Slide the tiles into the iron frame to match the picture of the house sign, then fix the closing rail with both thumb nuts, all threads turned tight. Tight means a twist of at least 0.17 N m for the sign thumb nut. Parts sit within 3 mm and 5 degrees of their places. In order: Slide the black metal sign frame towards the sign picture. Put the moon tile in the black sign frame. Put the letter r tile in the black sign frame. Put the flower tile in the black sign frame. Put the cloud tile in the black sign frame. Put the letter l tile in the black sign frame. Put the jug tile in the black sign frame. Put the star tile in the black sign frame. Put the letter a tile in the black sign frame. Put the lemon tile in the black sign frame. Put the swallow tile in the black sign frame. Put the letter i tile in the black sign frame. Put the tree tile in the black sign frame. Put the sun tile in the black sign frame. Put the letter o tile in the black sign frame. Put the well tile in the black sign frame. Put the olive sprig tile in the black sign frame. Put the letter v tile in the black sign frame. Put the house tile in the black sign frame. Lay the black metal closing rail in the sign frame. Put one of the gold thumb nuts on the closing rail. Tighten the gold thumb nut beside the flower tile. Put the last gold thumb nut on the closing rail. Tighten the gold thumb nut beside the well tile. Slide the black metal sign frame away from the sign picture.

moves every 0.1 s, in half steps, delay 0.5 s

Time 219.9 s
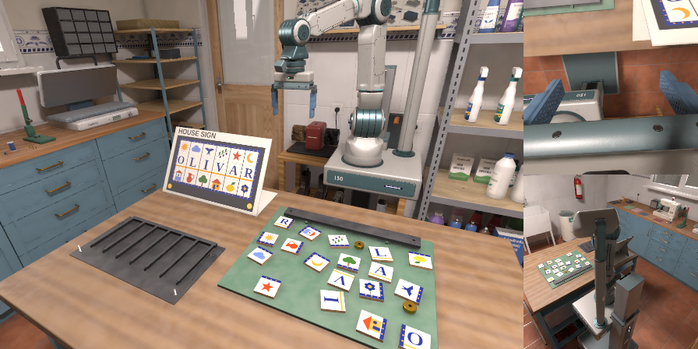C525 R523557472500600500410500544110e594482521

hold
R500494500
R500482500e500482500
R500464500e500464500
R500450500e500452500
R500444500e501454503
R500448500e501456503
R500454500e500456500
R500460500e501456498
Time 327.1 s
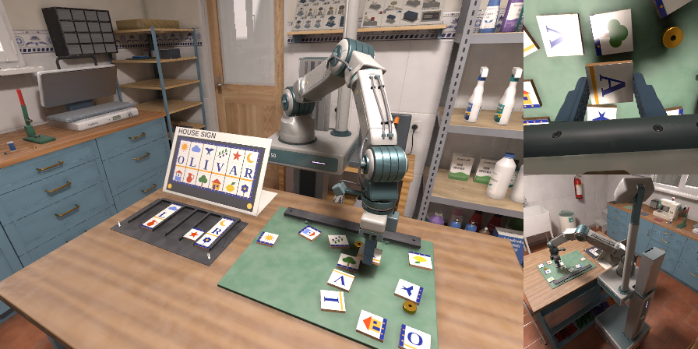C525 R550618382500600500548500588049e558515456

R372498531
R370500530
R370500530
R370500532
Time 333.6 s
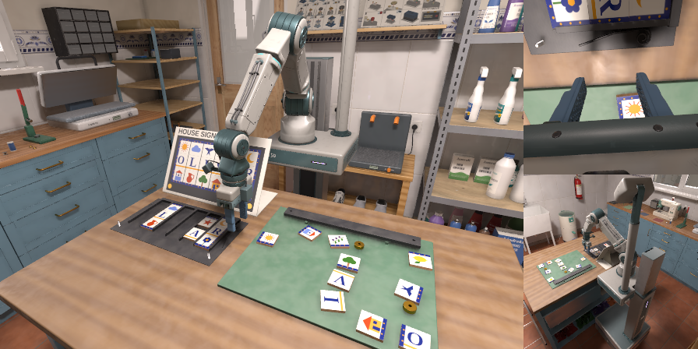C525 R485618413500600500543500590057e522498466

R630500468
R630500468500498500500
R629500467501498498500
R630500468501496498500
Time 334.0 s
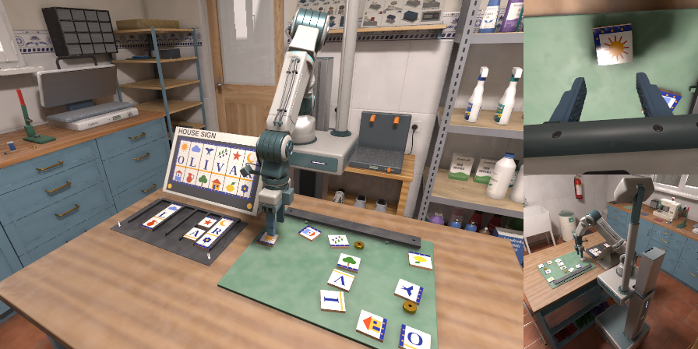C525 R511618407500600500542500591057e538497465

R631500466
R630500468
R629500467500498500500
R629500467
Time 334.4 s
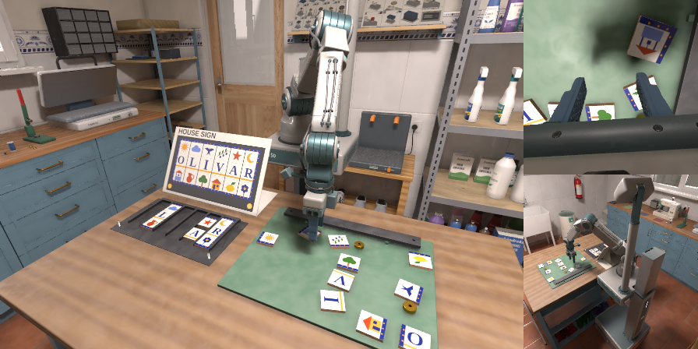C525 R538618401500600500541500591057e552500464

R629500467498496499500
R616504471
R594514478
R560524486
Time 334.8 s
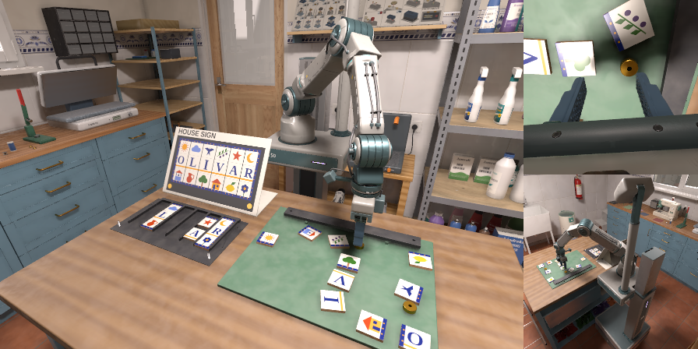C525 R567618394500600501539499592057e566507464

R532528492
R512526496
R503520499
R500510500
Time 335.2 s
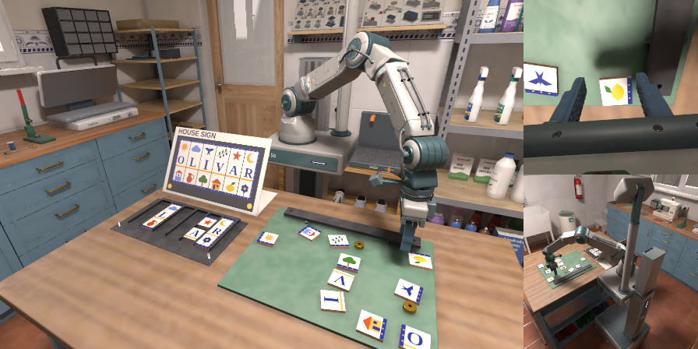C525 R590619388500600500537500593057e576516463

hold
hold
hold
R496510498
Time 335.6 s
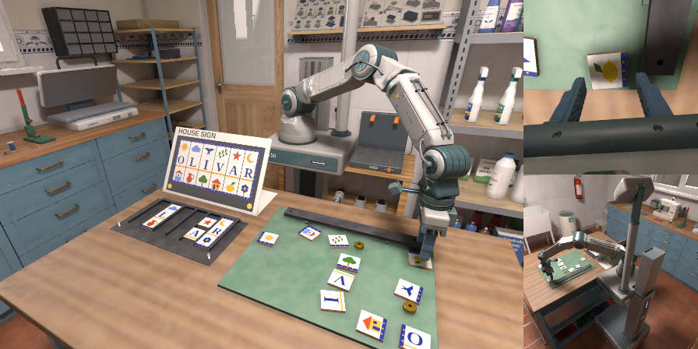C525 R595624387500600500537500593057e579521462

R494520498
R496526498
R499524497
R500520500
R498518499
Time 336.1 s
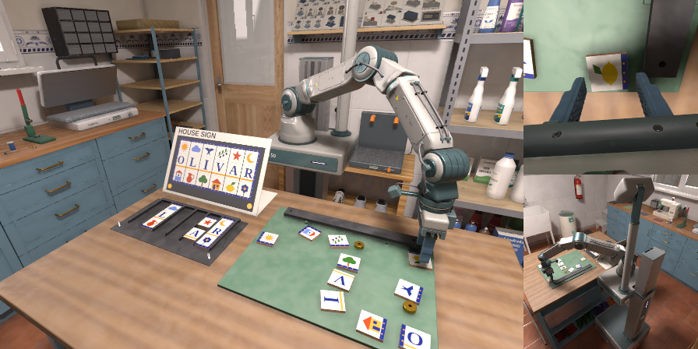C525 R595625387500600500537500593057e578522461

hold
R500504500
hold
hold
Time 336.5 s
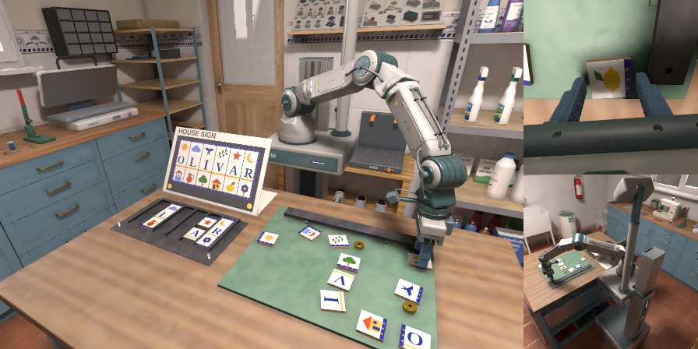C525 R594629387500600500537500593057e578525460

R500498500500500500460
R500498500500500500460
R500498500500500500460
R499500502500500500490
R499500502500500500490
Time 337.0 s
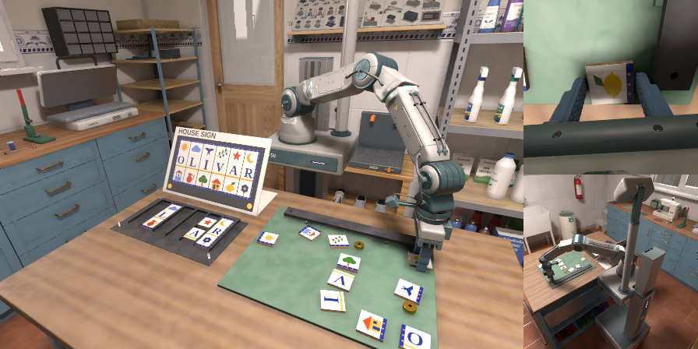C525 R594631387500600500537500593057e578526460

R500500500500500500490
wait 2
R500490500
R499474502
R493454501500496500500
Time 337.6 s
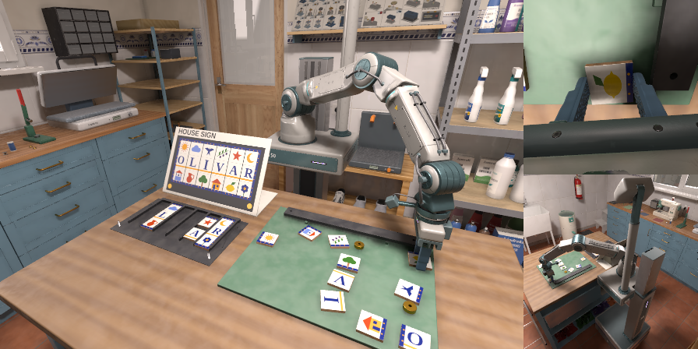C525 R594631387500600500537500593049e579526460

R481438503500490500500
R462440504500480500500
R440458510500466500500
R411480515502452501500
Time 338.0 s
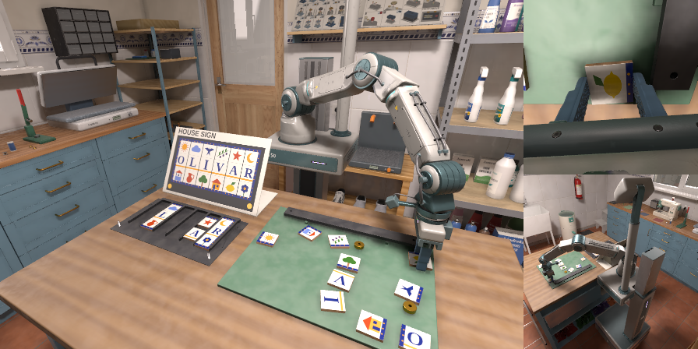C525 R594630387500600500537500593049e578524460

R385492517502438501500
R369498517500430500500
R364500519500426500500
R366500520500424500500
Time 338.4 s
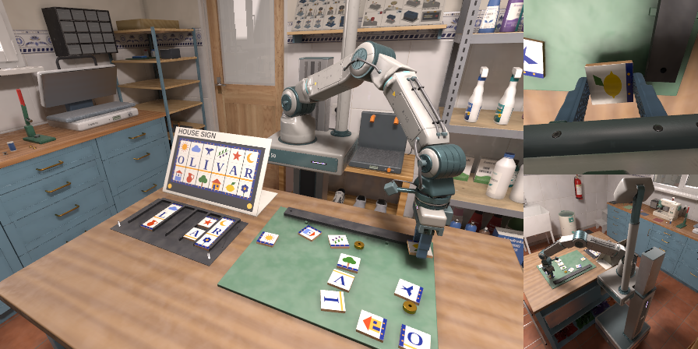C525 R587619388500600499524500597049e574515462

R366498520500424500500
R366498520500426500500
R366498520500426500500
R366500520499426502500
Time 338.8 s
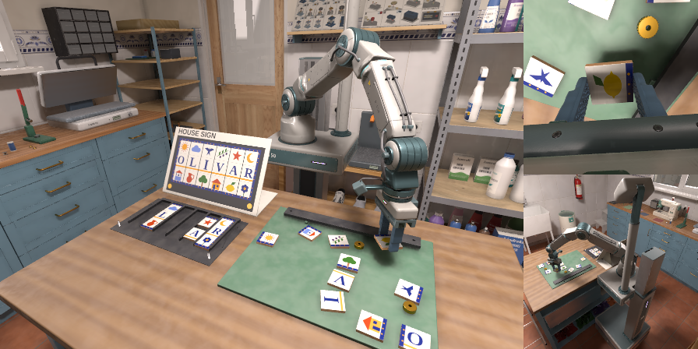C525 R566618390500600500485500599049e558507461

R363500521499424502500
R365500522502424501500
R366500520502426501500
R366500520500426500500
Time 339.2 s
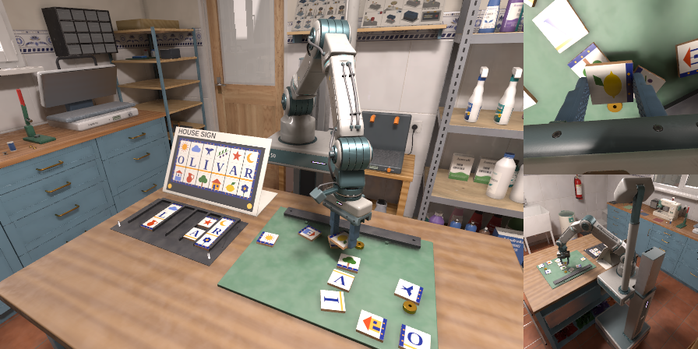C525 R536618395501600500433500574049e538502461

R366500520500426500500
R363500521500426500500
R366500520499424502500
R366500520497424501500
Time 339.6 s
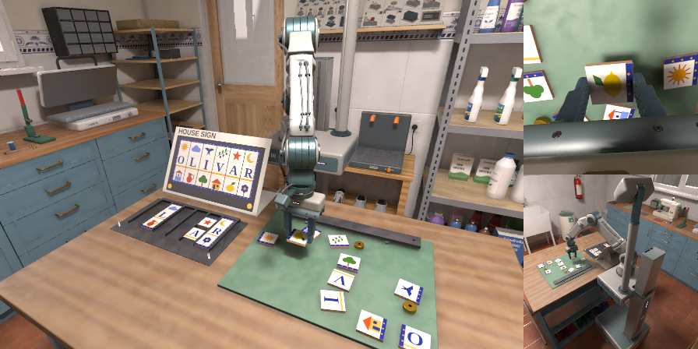C525 R513618398500600501407500536049e518501464

R366498520497424501500
R366500520500426500500
R367500518500426500500
R378502518500432500500
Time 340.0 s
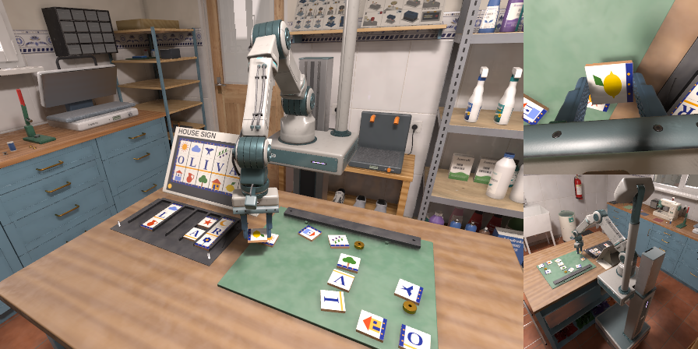C525 R485618401500600501401500486049e499505468

R394502516499440502500
R421514513499454502500
R449532507499470502500
R474544504500484500500
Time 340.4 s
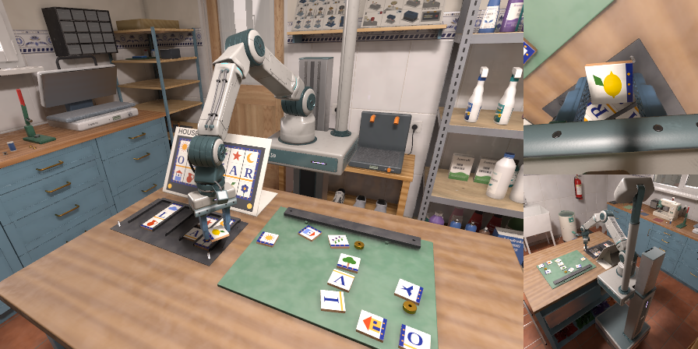C525 R455618405500600500426500433049e482512474

R488542502
R498530499
R502520501
R502510501
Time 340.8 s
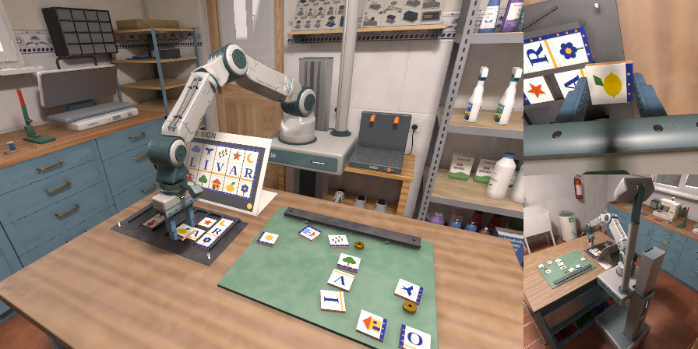C525 R438621408500600500452500412049e472521478

hold
hold
hold
R501510498
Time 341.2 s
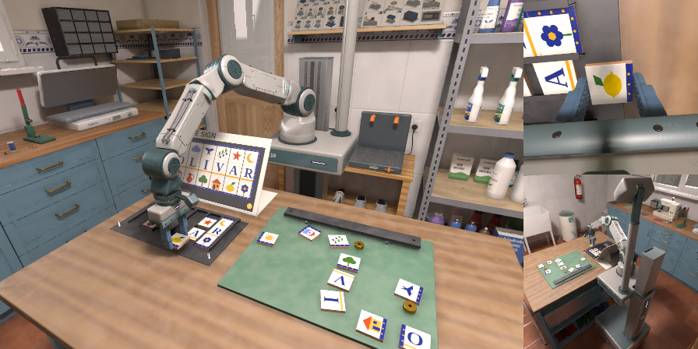C525 R437627408500600500454500411049e471525476

R501520498
R500526500
R499522502
R503514508
R509506515
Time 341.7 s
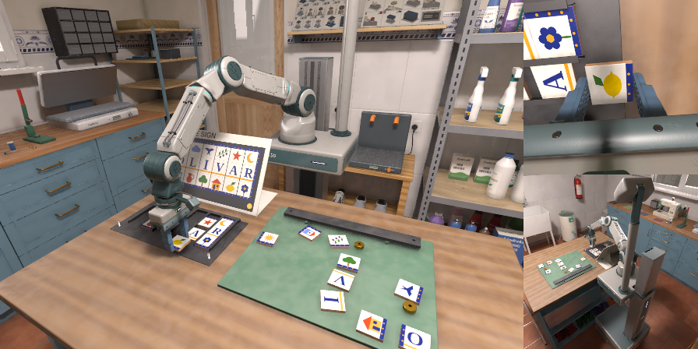C525 R437628408500600500454500411049e470526476

R515502526
R517502533
R518502536
R516502530
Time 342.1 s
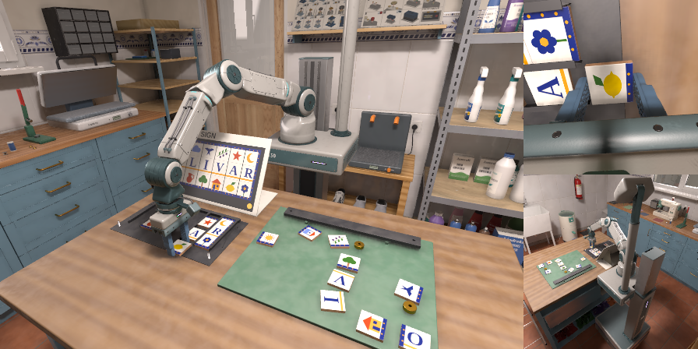C525 R437633408500600500454500411049e470528476

R509502521
R503502508
hold
hold
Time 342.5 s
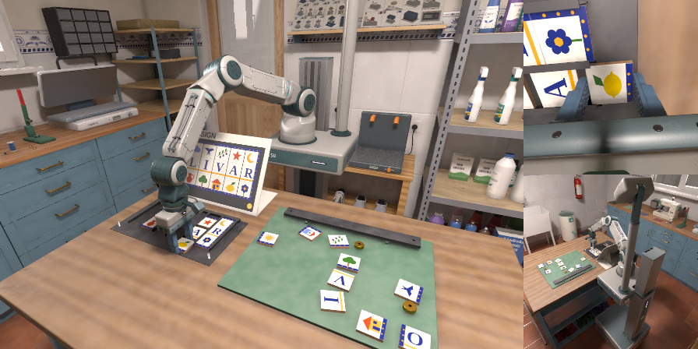C525 R440633414500600500454500411049e470523478

R500500500
hold
hold
hold
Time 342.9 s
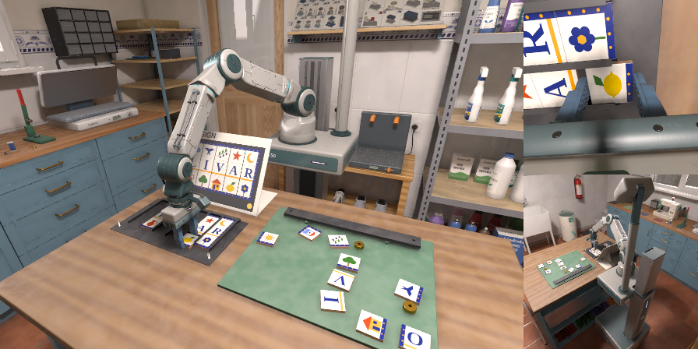C525 R441633416500600500454500411049e470521480

R500500500500500500510
R500500500500500500508
hold
hold
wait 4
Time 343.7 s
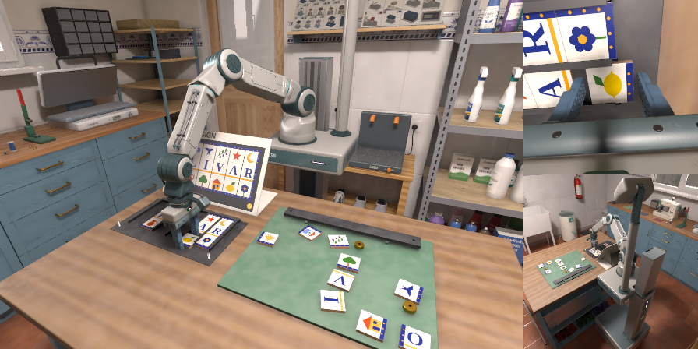C525 R441633416500600500454500411057e470521480

R500498500503500499500
R499496502509500495500
R499494502516500492500
R501494503520500489500
R504494506516500492500
R508496512509500495500
R508498516
R509498519
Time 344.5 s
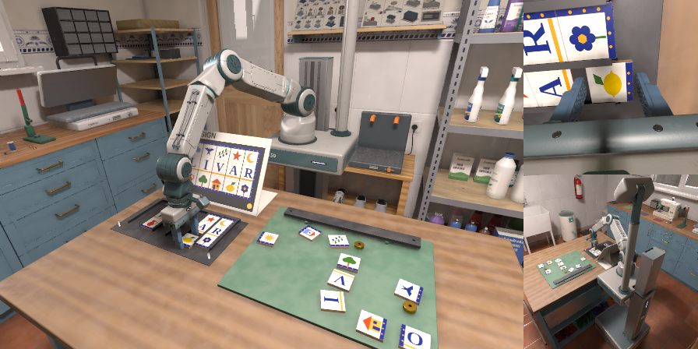C525 R441632417503600506454506411057e470523478

R506500516
R505500509
R501500503
hold
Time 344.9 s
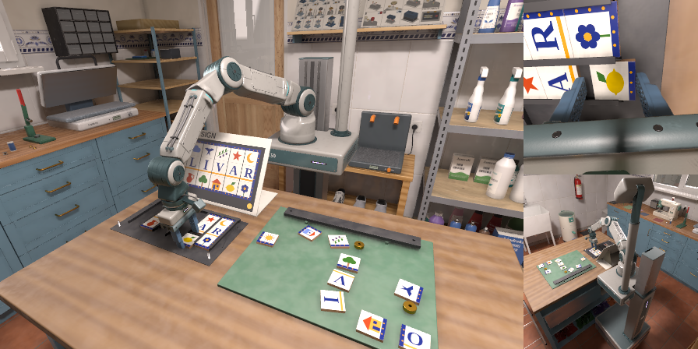C525 R442631419507599513455515412057e470525477

hold
R497484497497500501500
R499468493495500502500
R505446489488502508500
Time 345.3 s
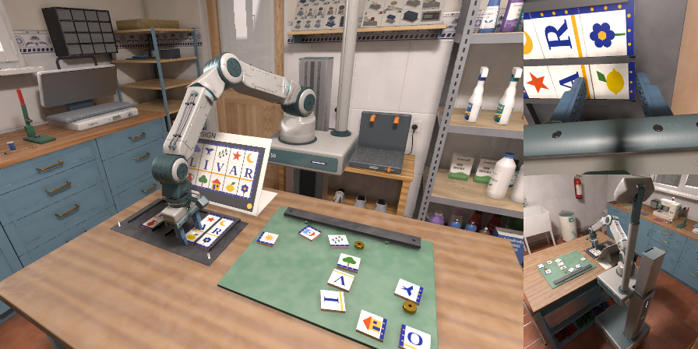C525 R443631421507599513455515412057e470523478

R516440487483508510500
R540446478483516510500
R568466468489526506500
R597486454495536502500
R617494447497542501500
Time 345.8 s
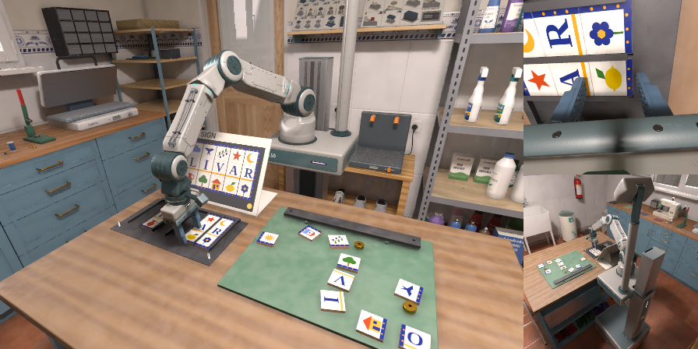C525 R443626419505599510454511412057e471518480

R626500447500546500500
R629500445500548500500
R629500445501548498500
R629498445500548500500
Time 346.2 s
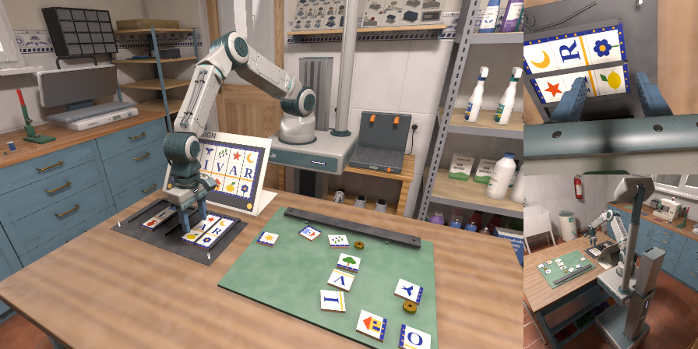C525 R455618413500600500440500420057e480507480

R629498445500548500500
R630500444500548500500
R627502445501548498500
R627500445500548500500
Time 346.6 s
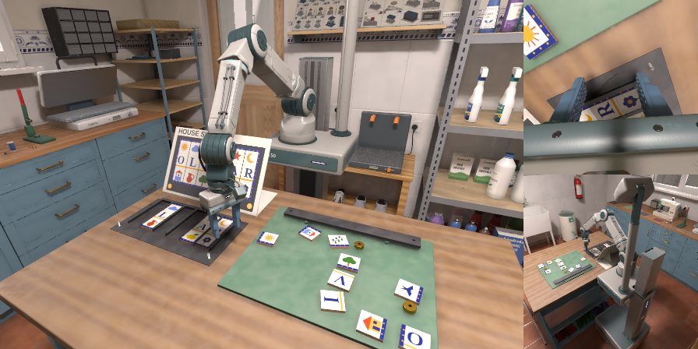C525 R478618404500600500420500441057e496505470

R629500445500548500500
R631500446500548500500
R628500447501548498500
R627500445500546500500
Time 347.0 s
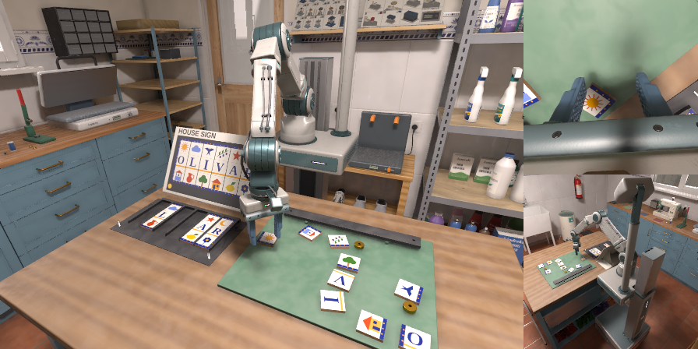C525 R504618393500600500405500470057e513506462

R627500445500546500500
R629500445500548500500
R626500447498548499500
R621502449498546499500
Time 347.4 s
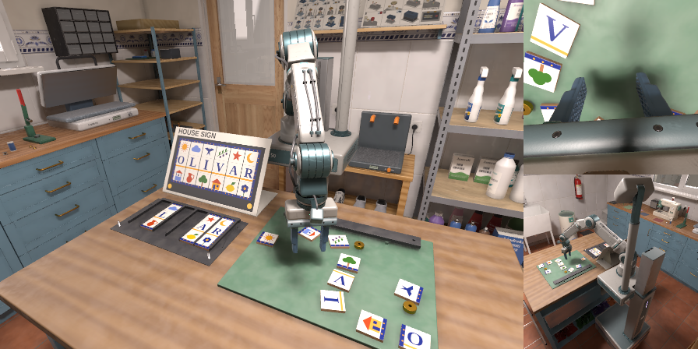C525 R530618383500600500400500504057e530512455

R603508456498538499500
R578516468500528500500
R545526480500518500500
R522530490
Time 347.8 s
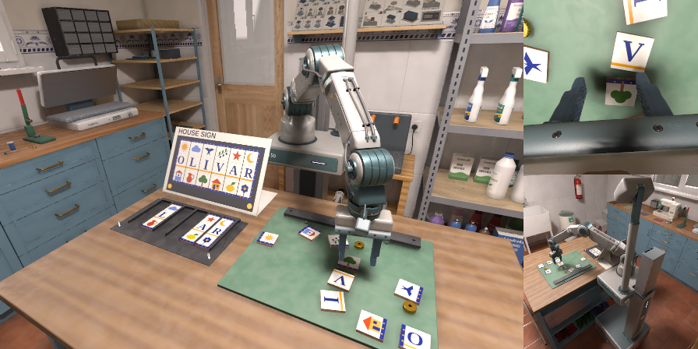C525 R559618371500600501408500540057e547524450

R506526496
R501516498
hold
hold
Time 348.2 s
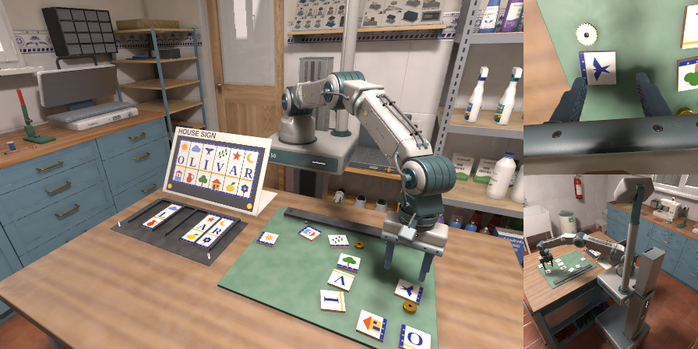C525 R576620364500600501419499558057e557541447

hold
R497510501
R496520498
R496526498
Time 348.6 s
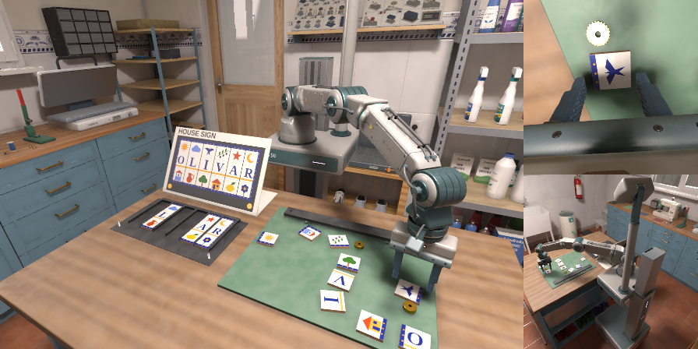C525 R577624363500600500419499559057e557545446

R496524498
R498520499
R497518501
R500512500
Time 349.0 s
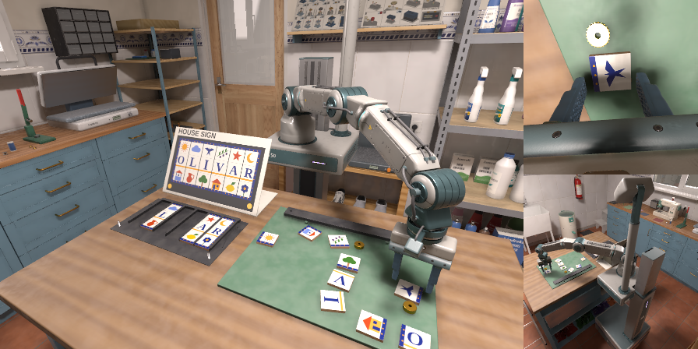C525 R576626363500600500419500559057e557546446

hold
hold
hold
R500498500500502500460
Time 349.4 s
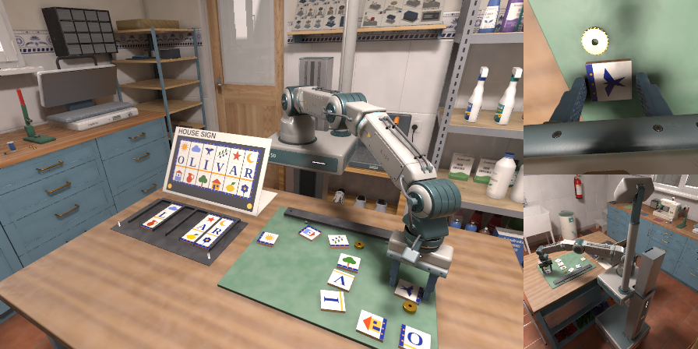C525 R576631363500600500419500559057e557549446

R500498500500502500460
R500500500500500500460
R500500500498500499490
R500500500498500499490
R499500502500500500490
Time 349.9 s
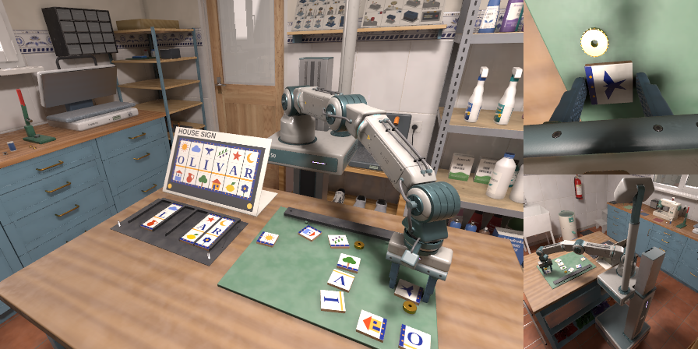C525 R576631363500600500419500559055e557550446

hold
hold
R498498499
R498484499
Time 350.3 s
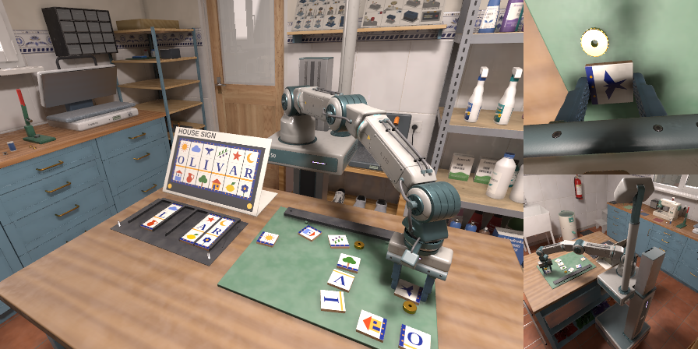C525 R576631363500600500420500560049e557549446

R497466501
R490444504500496500500
R474434511500492500500
R447446519500484500500
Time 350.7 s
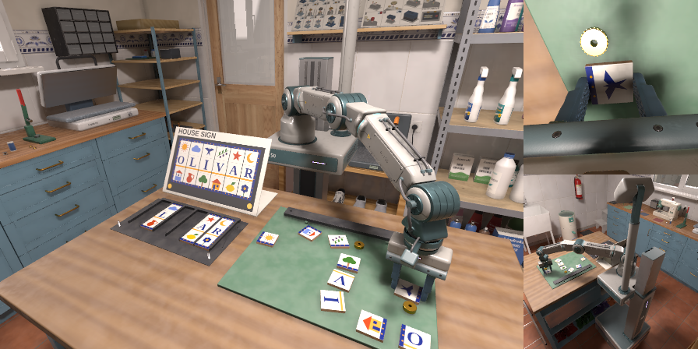C525 R576631363500600500420500559049e557549446

R420468530500476500500
R396488537500468500500
R383494542500464500500
R375498545502462501500
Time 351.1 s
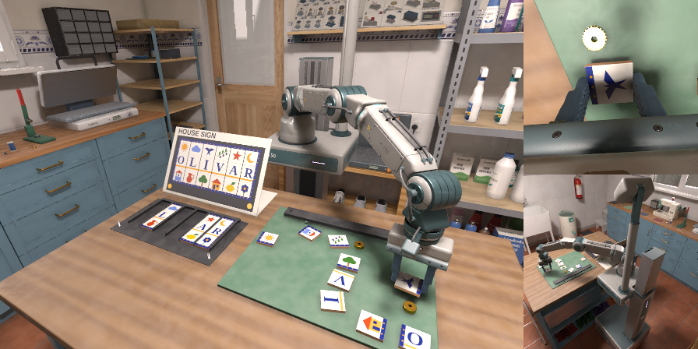C525 R574622364500600500418500557049e556540447

R374498547502462501500
R374500547500462500500
R374500547500462500500
R374498547500462500500
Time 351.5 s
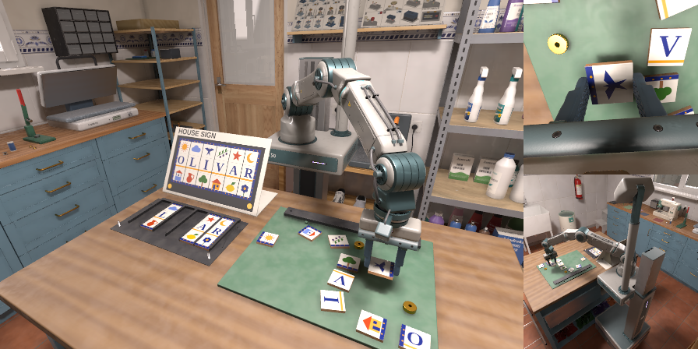C525 R552618372500600499407500537049e545523450

R375498545502462501500
R373498545500462500500
R373500545500462500500
R373500545500462500500
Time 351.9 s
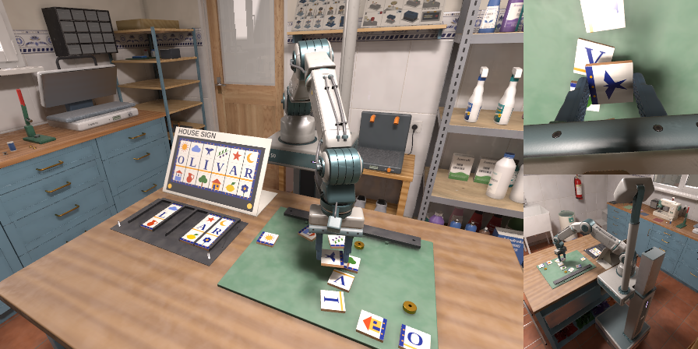C525 R529618379500600500401500514049e529513454

R375500545502462501500
R375500545500462500500
R374500547499462502500
R374500547499462502500
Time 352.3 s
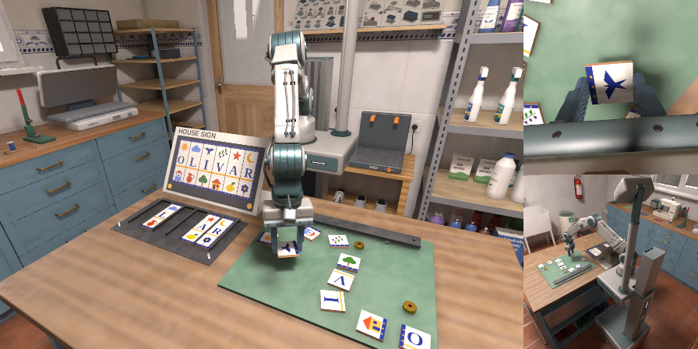C525 R501618389500600500401500484049e513509460

R375500545500462500500
R375500545500462500500
R372500546500462500500
R374498547499462502500
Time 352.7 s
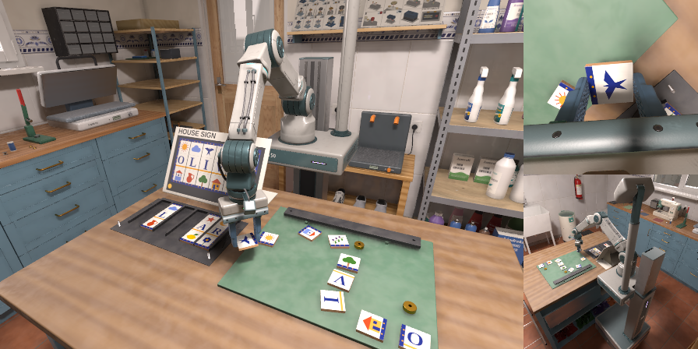C525 R479618397500600500408500461049e497509466

R375500545499462502500
R375500545499462502500
R377502546500462500500
R387502542500466500500
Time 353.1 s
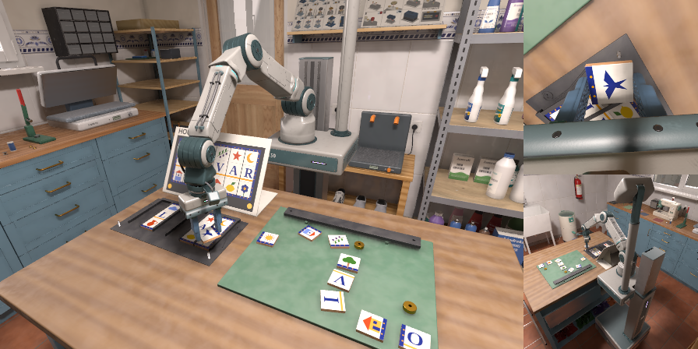C525 R453618406500600500421500438049e482512474

R405506536500472500500
R434522522499480502500
R460540514499488502500
R482546506
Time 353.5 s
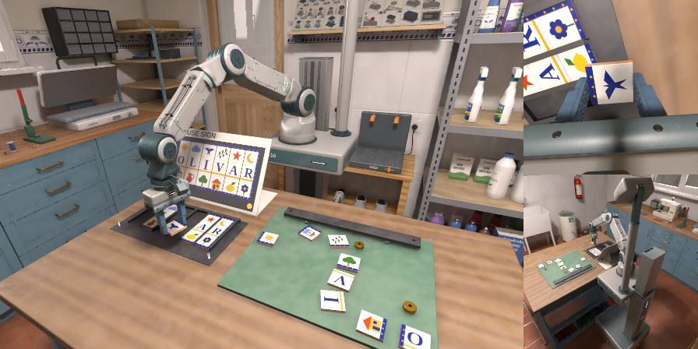C525 R425618416500600500443500418049e470519481

R495538502500498500500
R500524500
R500514500
hold
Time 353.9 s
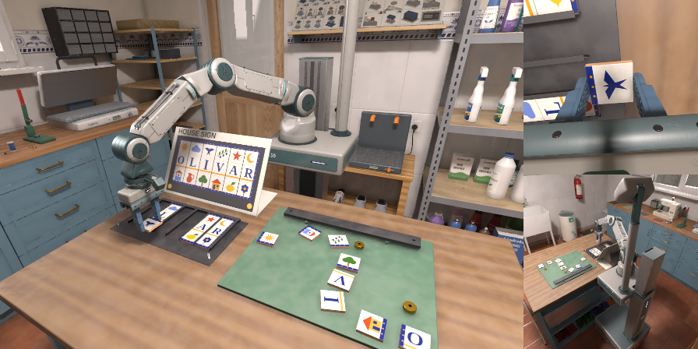C525 R413622420500600500453500412049e463529484

hold
hold
R503510499
R504520500
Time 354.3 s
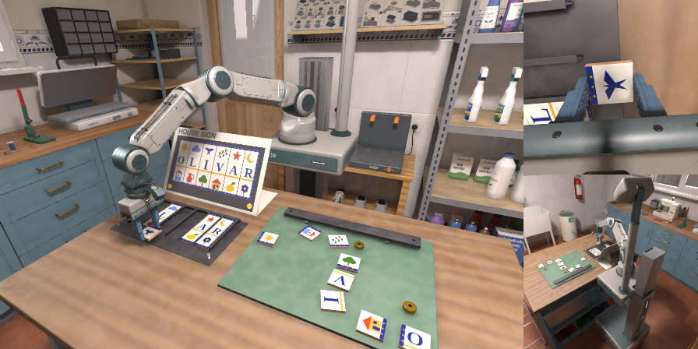C525 R413628420500600500454500411049e462533483

R504526502
R501524503
R503514508
R508506516
R516504528
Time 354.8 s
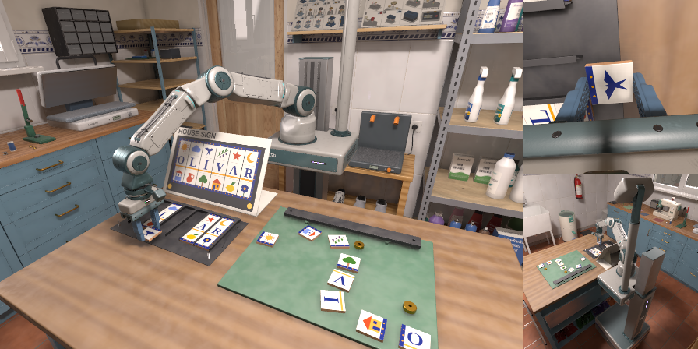C525 R413629420500600500454500411049e462534483

R521504539
R528504548
R530504554
R527504550
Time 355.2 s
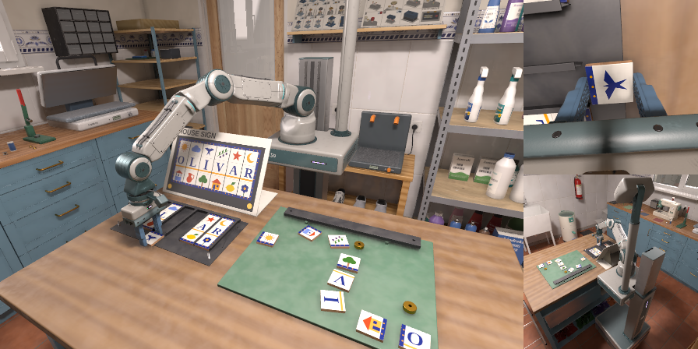C525 R413633421500600500454500411049e461534483

R522504540
R512504524
R506504511
hold
